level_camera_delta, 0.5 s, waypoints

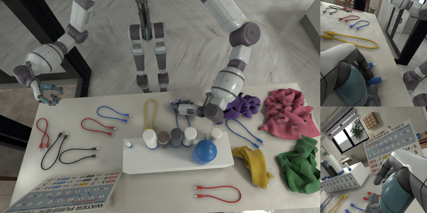R -582 786 447, 90 43 -2, 6 -17 -98, 12, tips 24 35 133, 26 81 135, 8 54 93. L 85 969 484, -18 71 68, 97 1 24, 6, tips 24 -41 133, 26 -80 135, 9 -54 92. Base. Camera 970, -5 90 43, 100 5 0

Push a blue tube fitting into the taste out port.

R500500500t500499500i499500500m500500500 L499501500500500500495t499494500i500499500m500500500 B500500500
